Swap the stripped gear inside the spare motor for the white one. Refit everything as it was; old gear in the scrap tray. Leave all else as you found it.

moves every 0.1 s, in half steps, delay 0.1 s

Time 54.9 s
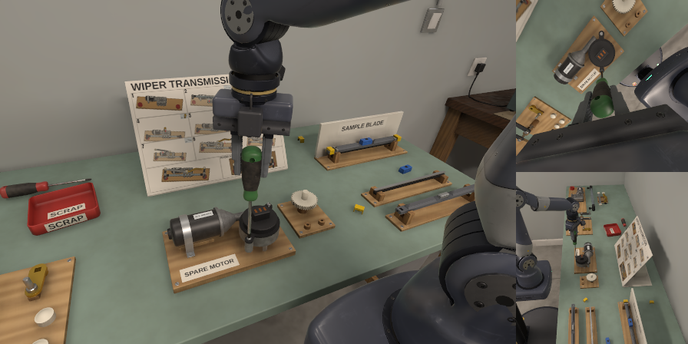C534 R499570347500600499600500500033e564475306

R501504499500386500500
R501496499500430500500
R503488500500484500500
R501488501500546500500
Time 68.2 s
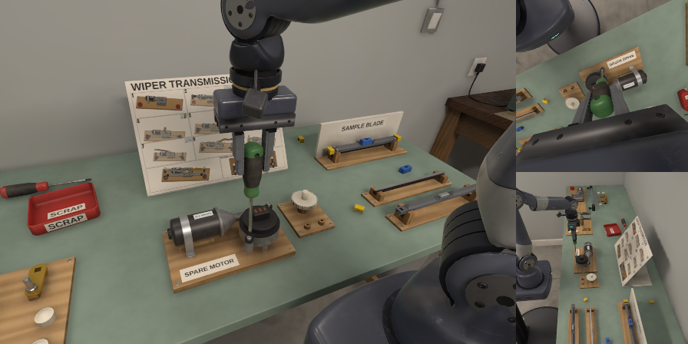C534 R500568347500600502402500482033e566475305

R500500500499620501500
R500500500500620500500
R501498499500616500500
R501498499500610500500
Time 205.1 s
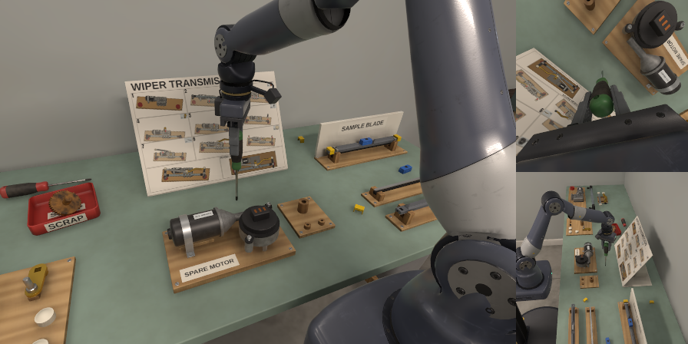C534 R490588398500600500487500401034e539490340

R510446493500482500500
R522434476500450500500
R533444460500418500500
R542448449500404500500
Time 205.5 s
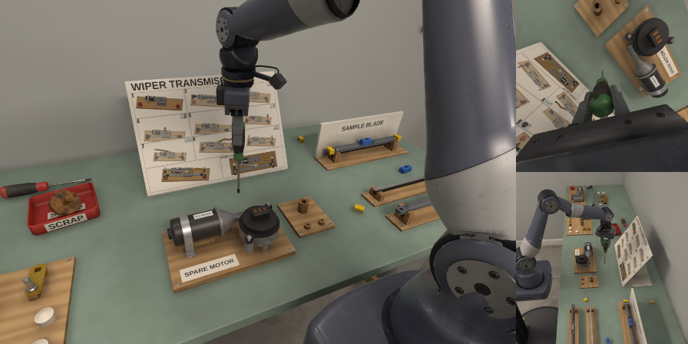C534 R492580395500600500506500400033e543487336

R546446444500402500500
R551444440499402501500
R554442438499404501500
R549448442500420500500
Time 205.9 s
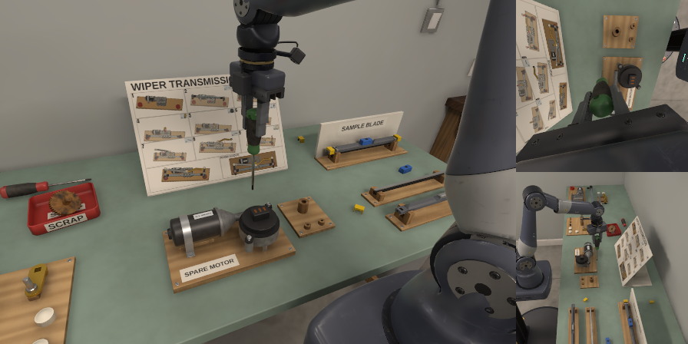C534 R501568383499600500572500430033e553479323

R542462451499440499500
R525492471499466499500
R512518489500484500500
R503520497
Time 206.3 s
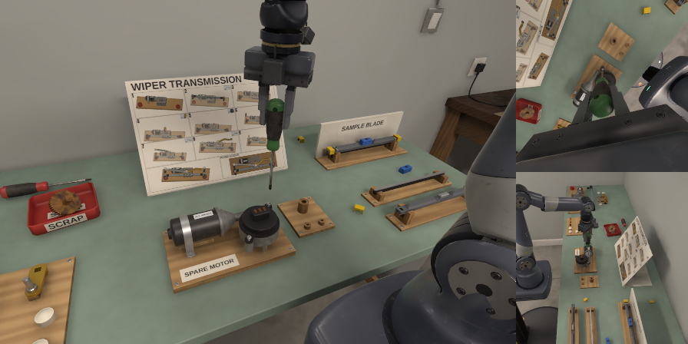C534 R510560373500600499595500470033e562476312

hold
hold
hold
R500518500
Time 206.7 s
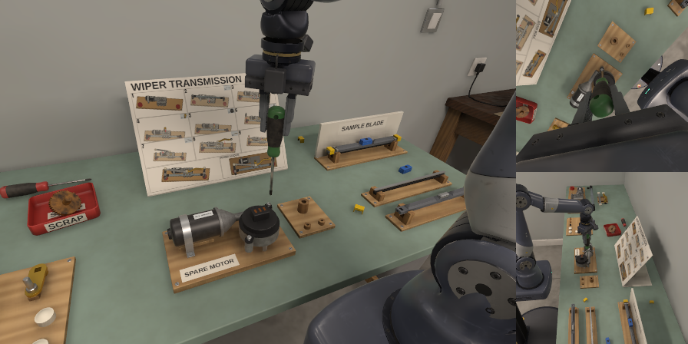C534 R510563373500600499596500472033e562476313

R497536500
R497534500
R501524499500508500500
R503512500500550500500
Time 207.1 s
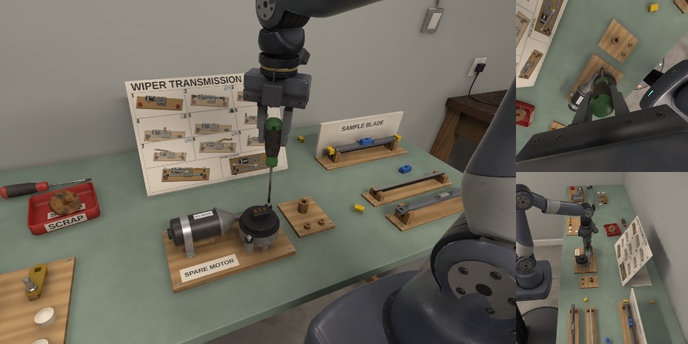C534 R509569373500600499596500471033e561476314

R503508503500594500500
R503508503500614500500
R504508502500622500500
R504508502500622500500
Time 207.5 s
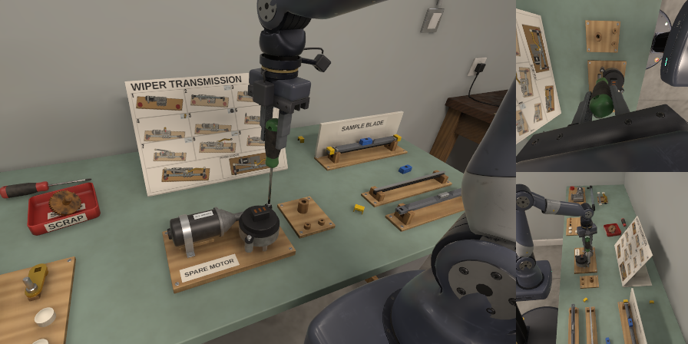C534 R509569373499600499555500417033e560476315

R504508502500618500500
R503508500500618500500
R504508499500620500500
R504508499500622500500
